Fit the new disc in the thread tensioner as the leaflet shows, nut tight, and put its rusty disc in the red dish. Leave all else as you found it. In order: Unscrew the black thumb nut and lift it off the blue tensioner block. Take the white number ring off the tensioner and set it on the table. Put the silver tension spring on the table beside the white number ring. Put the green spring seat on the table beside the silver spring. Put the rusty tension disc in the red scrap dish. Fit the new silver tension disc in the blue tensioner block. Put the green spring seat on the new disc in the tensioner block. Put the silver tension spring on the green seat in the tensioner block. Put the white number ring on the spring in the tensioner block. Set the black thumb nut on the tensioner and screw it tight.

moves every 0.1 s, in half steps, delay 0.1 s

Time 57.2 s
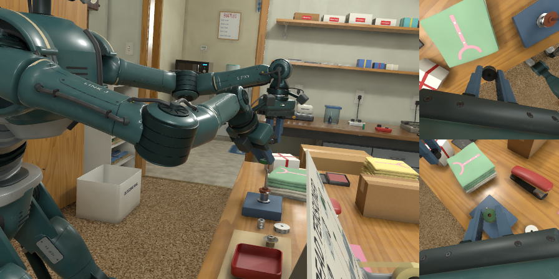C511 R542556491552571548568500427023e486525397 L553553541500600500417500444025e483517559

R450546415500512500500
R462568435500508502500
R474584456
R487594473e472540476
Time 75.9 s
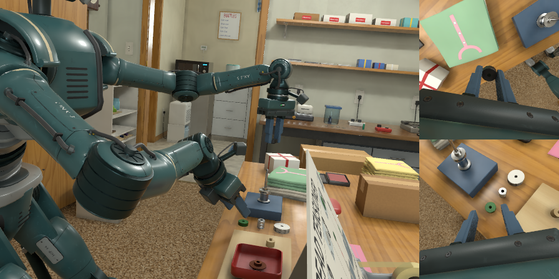C511 R526583468553573543563501422044e472538373 L553553541500600500417500444025e483517559

hold
hold
R511510508500502500496
R521522518
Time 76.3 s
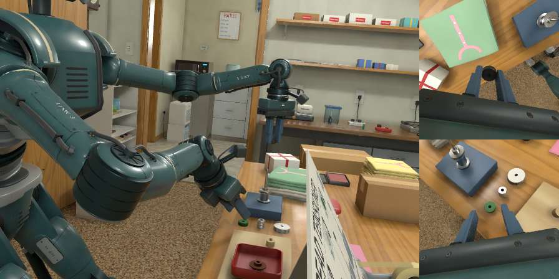C511 R527584468553573543563501422044e472538374 L553553541500600500417500444025e483517559

R521526518
R515522515
R511518508
R507514505
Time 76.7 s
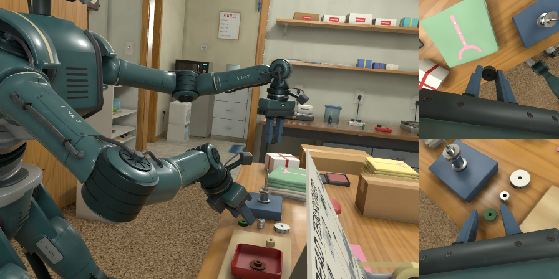C511 R531589471553573543562501422040e473541378 L553553541500600500417500444025e483517559

R504508503
hold
hold
R500500500500500500460
hold
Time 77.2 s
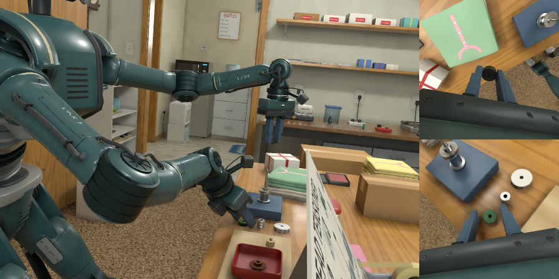C511 R532590472553573543562501422040e473542380 L553553541500600500417500444025e483517559

hold
hold
hold
hold
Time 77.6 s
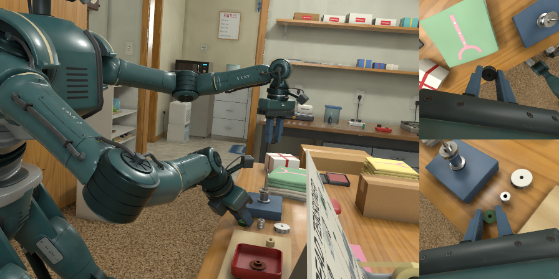C511 R532590472553573543562501422023e473542380 L553553541500600500417500444025e483517559

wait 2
R500482500e507486497
R500462502e511476496
R504444509500498500500
R511434516500496500500
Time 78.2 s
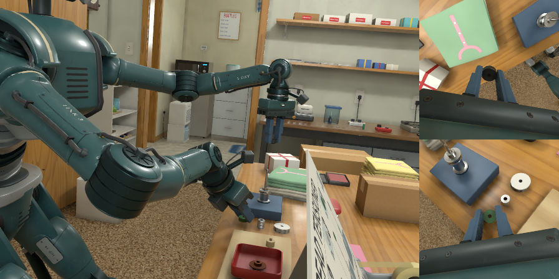C511 R532586472553573543562501422023e475539379 L553553541500600500417500444025e483517559

R515422525500494500500
R518416534500494500500
R522418541498494500500
R527422548500492500500
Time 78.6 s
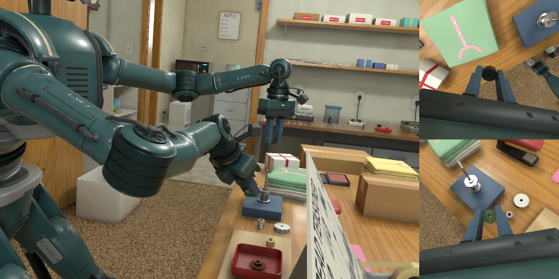C511 R535570477551573545565501424023e480532382 L553553541500600500417500444025e483517559

R535442562500492498500e531458559
R539464571500494498500e526470572
R537486569500496500500
R532500557500496500500
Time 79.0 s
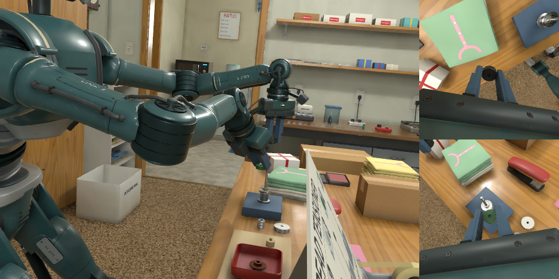C511 R542558490549573547569500428023e486523395 L553553541500600500417500444025e483517559

R521514537
R511518518
R503514505
R500506500
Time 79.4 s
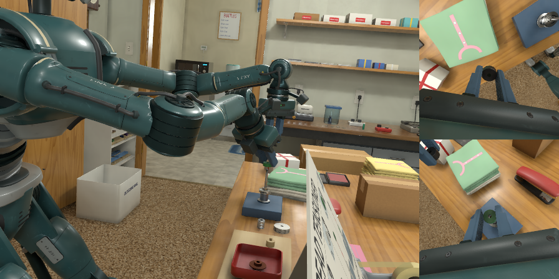C511 R547559499548573548570500429023e488524405 L553553541500600500417500444025e483517559

hold
hold
R502502500
R502504500
R500506500
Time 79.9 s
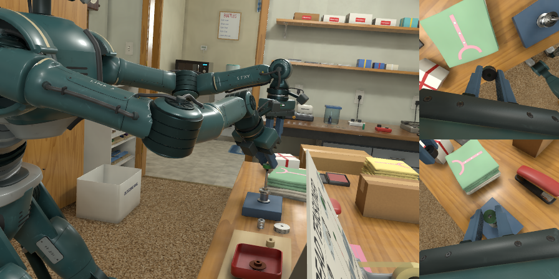C511 R547560499548573548570500429023e488524405 L553553541500600500417500444025e483517559

R500506500
R500508500
R500508500
hold
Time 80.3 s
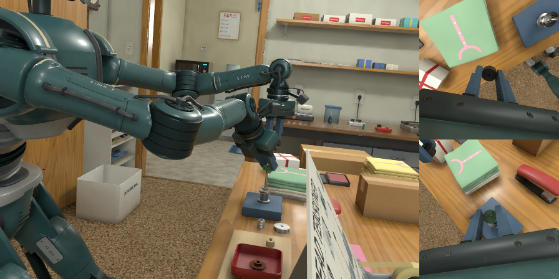C511 R547561499548573548570500429023e487525405 L553553541500600500417500444025e483517559

hold
hold
R500504502495500507500
R502508502489500512500
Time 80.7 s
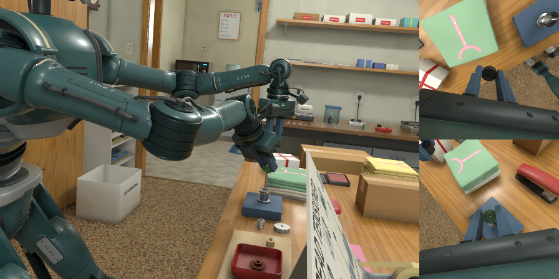C511 R547562499548573548570500429023e487525405 L553553541500600500417500444025e483517559

R502510502490500508500
R502510500495500503500
R502512502
R502512502502500498500
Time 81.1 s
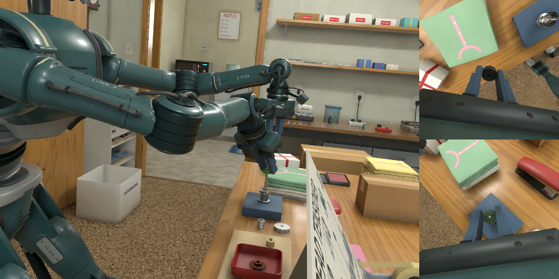C511 R547564499544579544570500429023e488523408 L553552541500600500417500444025e483517559

R500508500
hold
hold
R500504500505500495500
